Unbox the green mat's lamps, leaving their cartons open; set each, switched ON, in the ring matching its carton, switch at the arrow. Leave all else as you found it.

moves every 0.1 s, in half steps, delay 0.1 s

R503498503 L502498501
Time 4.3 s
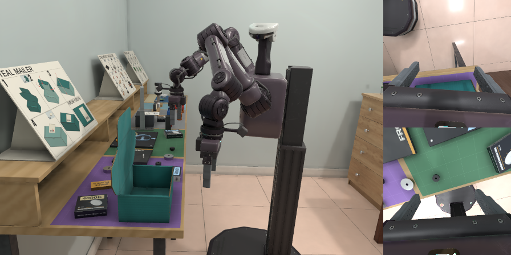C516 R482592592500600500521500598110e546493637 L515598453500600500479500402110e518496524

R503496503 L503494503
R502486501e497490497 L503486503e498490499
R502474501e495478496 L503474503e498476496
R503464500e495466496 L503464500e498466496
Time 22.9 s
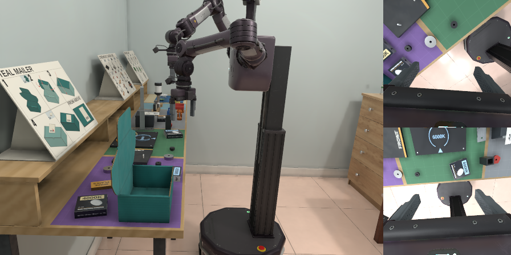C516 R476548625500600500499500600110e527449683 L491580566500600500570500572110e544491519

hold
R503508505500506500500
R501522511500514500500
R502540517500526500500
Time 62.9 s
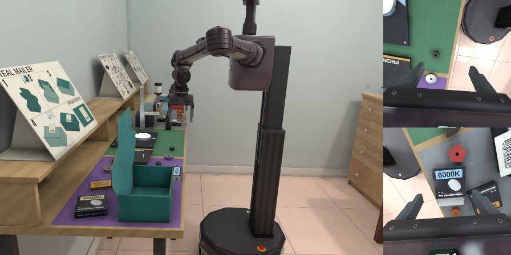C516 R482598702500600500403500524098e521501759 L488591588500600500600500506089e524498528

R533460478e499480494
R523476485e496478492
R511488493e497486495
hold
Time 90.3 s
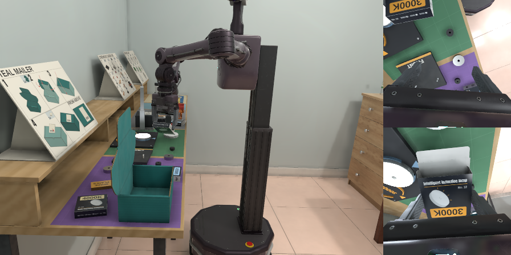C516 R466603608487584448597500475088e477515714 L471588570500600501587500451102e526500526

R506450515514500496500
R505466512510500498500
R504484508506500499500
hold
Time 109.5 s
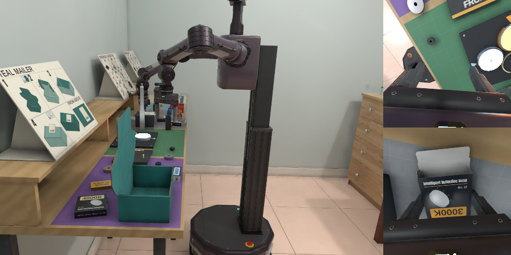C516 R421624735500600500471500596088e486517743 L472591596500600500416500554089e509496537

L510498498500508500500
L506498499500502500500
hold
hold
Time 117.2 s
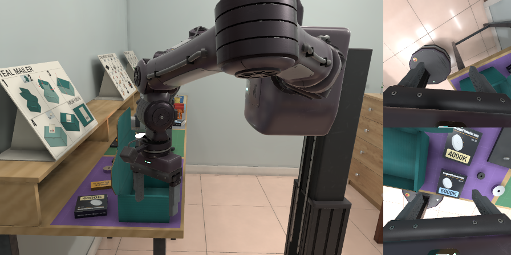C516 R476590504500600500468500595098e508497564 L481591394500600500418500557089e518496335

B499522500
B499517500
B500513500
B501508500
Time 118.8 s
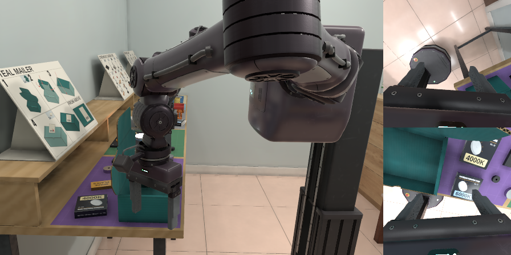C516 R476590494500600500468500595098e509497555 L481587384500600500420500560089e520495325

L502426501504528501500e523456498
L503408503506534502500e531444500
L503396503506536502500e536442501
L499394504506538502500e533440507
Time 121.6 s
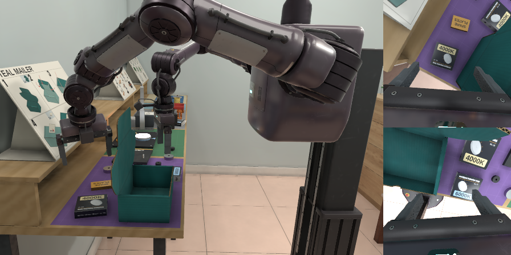C516 R476590494500600500468500595098e509497555 L427588445492594534592494538110e489491377

L503588497504524511500e484576500
L503574497502518507500
L504556498501510506500
L503534500
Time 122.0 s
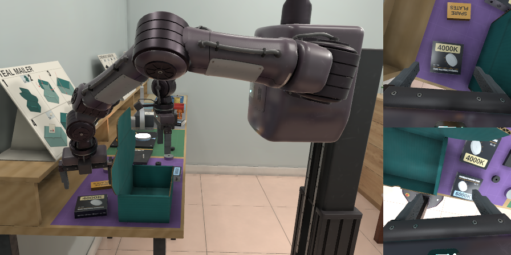C516 R476590494500600500468500595098e509497555 L427605444491593536597500524110e487503377

L503520500
L504508498500500500500
hold
hold
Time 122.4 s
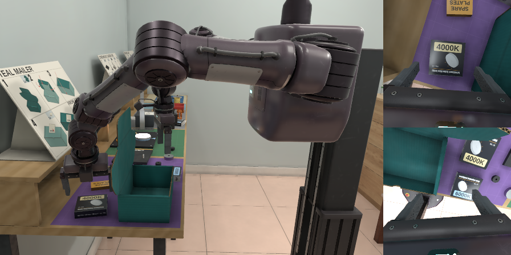C516 R476590494500600500468500595098e509497555 L427608445491593536597500524110e487505378

hold
hold
L501496496
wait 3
L504506498500500500497
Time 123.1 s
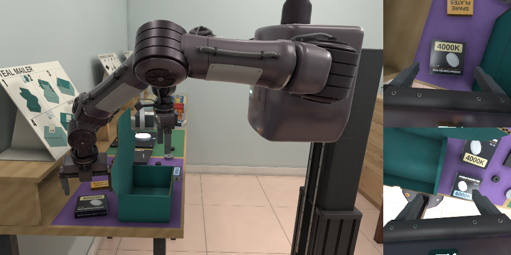C516 R476590494500600500468500595098e509497555 L426607444491593536597500524110e487505378

L504516498
L503530500
L503540500500502500500e498546512
L503542500502502501497e501552506
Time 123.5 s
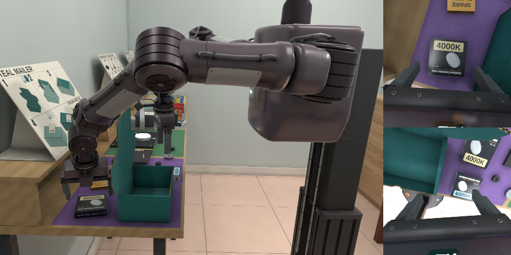C516 R476590494500600500468500595098e509497555 L427614445492593536597500523107e486510379

L504540498
L504534498500500500500
L504528498
L503518500
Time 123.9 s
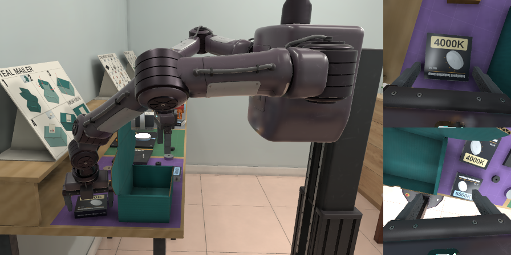C516 R476590494500600500468500595098e509497555 L427622445492593536597500523104e487517381

L503510497
L503504497500500500497
hold
hold
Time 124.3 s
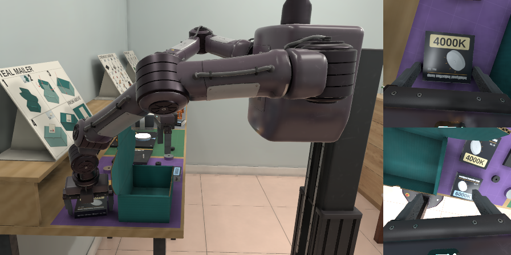C516 R476590494500600500468500595098e509497555 L427624445492593536597500523101e487518381

L504498498500500500497
hold
L503498497502500501497
hold
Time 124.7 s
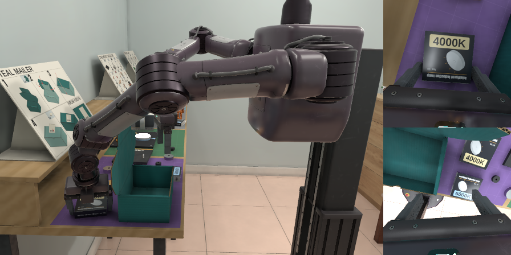C516 R476590494500600500468500595098e509497555 L427624445492593537597500523095e487518381

L503498497500500500497
hold
L503498500500500500497
hold
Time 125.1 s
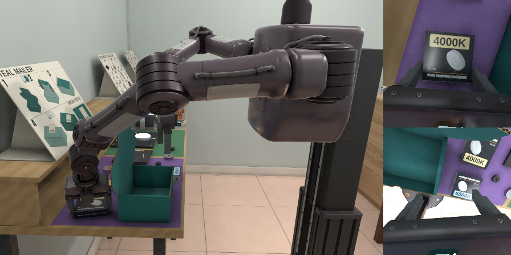C516 R476590494500600500468500595098e509497555 L427624445492593537597500523090e487518381

L504500498500500500497
L503500497
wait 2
L503492497
L503482497
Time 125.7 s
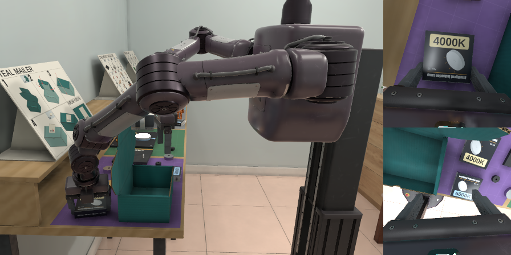C516 R476590494500600500468500595098e509497555 L427624445492593536597500523089e487518381

L503466500
L503454500
L501442498
L504436498
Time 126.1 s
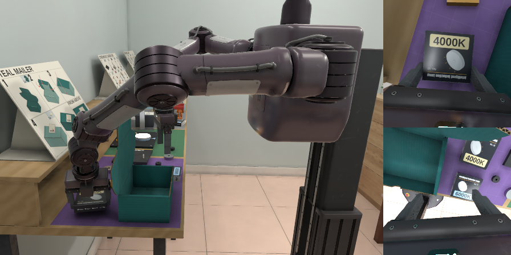C516 R476590494500600500468500595098e509497555 L427616445492593536597500523089e487512378

L503428497500496500500
L501420498500494497500
L503410497498490493500
L504400498496486492500
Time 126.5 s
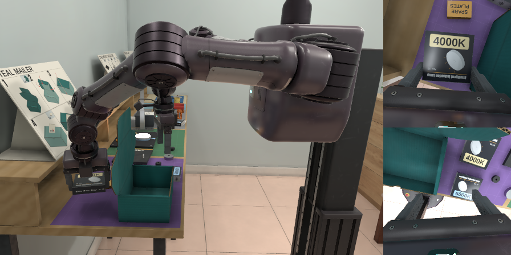C516 R476590494500600500468500595098e509497555 L427599444492593536596498527089e488501375

L504392498496480492500
L504390498496478492500
L503390497495478491500
L504390495495478491500
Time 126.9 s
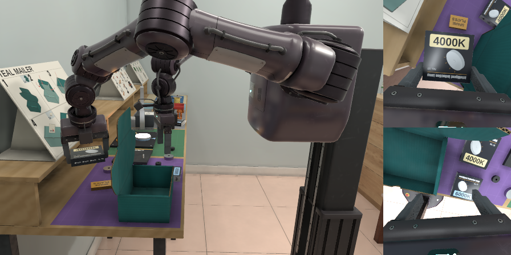C516 R476590494500600500468500595098e509497555 L427576444492595531591494541089e490489375

L504392495496478492500
L509398492496478492500
L524414481495478491500
L538432467494478492500
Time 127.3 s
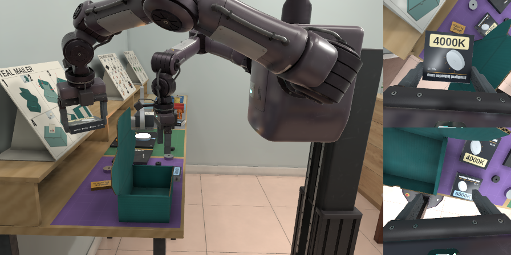C516 R476590494500600500468500595098e509497555 L428553443493596527582490557089e494478377

L555458449495478493500
L571480437496478492500
L581494427495478493500e532490420
L587498424495478493500e544482422
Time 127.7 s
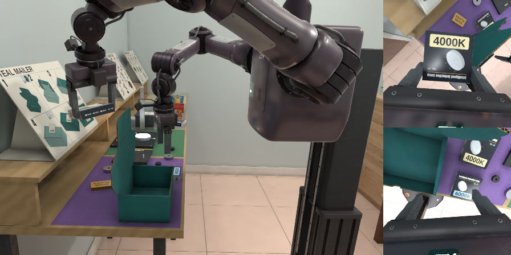C516 R476590494500600500468500595098e509497555 L441545432494597522570488570089e501473361

L588500425495478493500e548486426
L587500427494478492500e552488431
L587500427494476492500e558488436
L588500425495476493500e561496436
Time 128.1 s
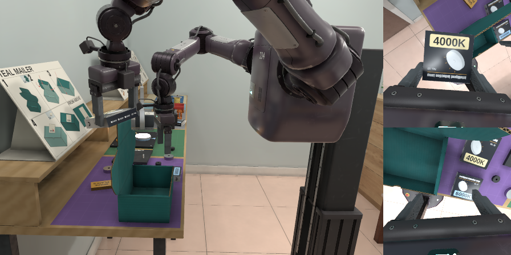C516 R477590494500600500468500595098e509497555 L459545415496598517556488582089e514470344

L588502425495478493500e568494440
L588502425494478495500e572498445
L587500427494478495500e575502450
L584504430494478495500e574512452
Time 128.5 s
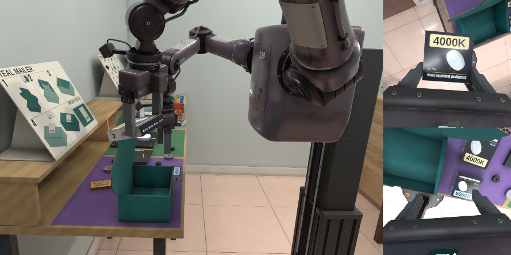C516 R476590494500600500468500595098e509497555 L478545399496599512540490591089e531470330

L574518439494476495500e556526458
L561536449494476495500
L539562465494478495500
L521584481494478495500
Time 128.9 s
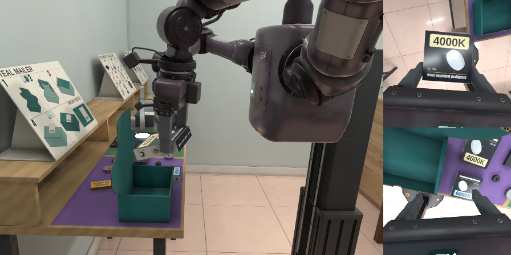C516 R477590494500600500468500595098e509497555 L493551386497600508522493597089e540478322

L509598492493476496500
L505604497493476496500
L506596499494480498500
L503582500494482501500
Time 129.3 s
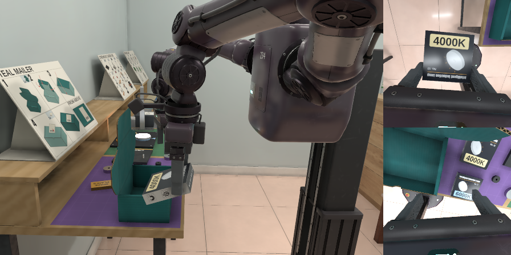C516 R476590494500600500468500595098e509497555 L494573384500600502505498600089e531484323

L503560500497486500500
L503536500497492500500e476528501
L503516500499496502500e488520498
hold
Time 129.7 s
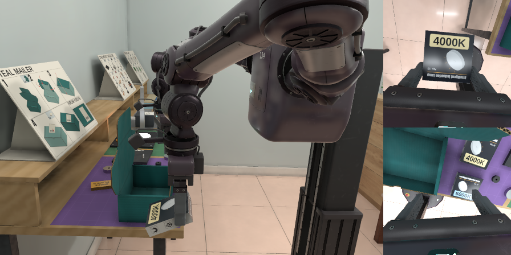C516 R476590494500600500468500595098e509497555 L495585384500600500496500600089e526488324

hold
hold
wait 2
L502498501
L500500503
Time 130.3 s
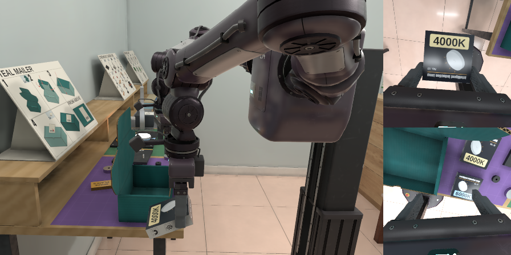C516 R476590494500600500468500595098e509497555 L495585384500600500495500600089e526488323

hold
hold
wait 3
B500499500
hold
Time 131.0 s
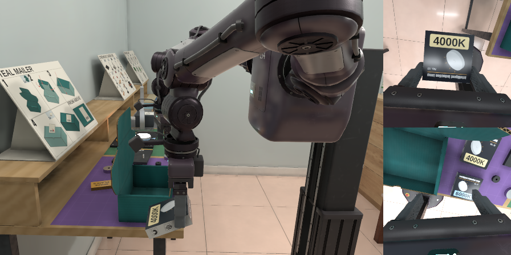C516 R476590494500600500468500595098e509497555 L494586384500600500495500600089e526488324

B500498500
B500497500
hold
B500497500
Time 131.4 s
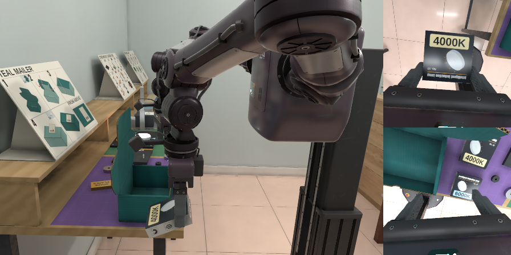C516 R476590495500600500468500595098e509497556 L494586385500600500495500600089e526488325

L503498500 B500497500
B500496500
B500496499
B500496500
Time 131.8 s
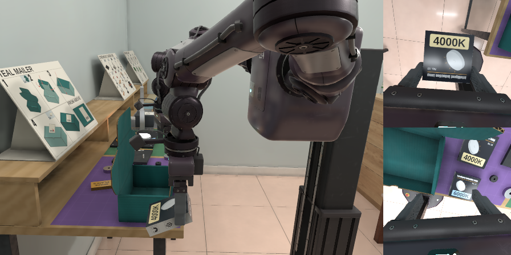C516 R476590496500600500468500595098e509497558 L494586387500600500495500600089e526488326

B500496500
B500495500
B500495500
B500495500
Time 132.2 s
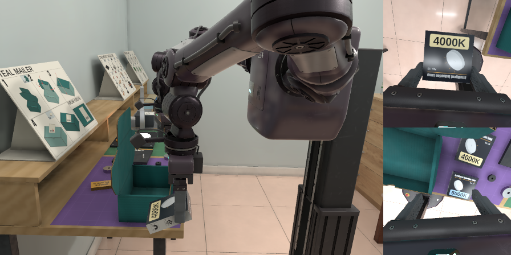C516 R476590498500600500468500595098e509497560 L494586389500600500495500600089e526488328

B500495499
B500495499
B500495500
B500495500
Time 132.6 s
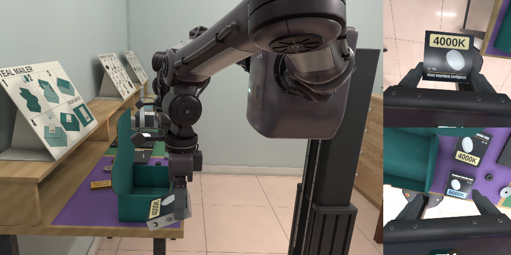C516 R476590501500600500468500595098e509497562 L494586391500600500496500600089e525488331

B500495500
B500494500
B500494500
B500495500
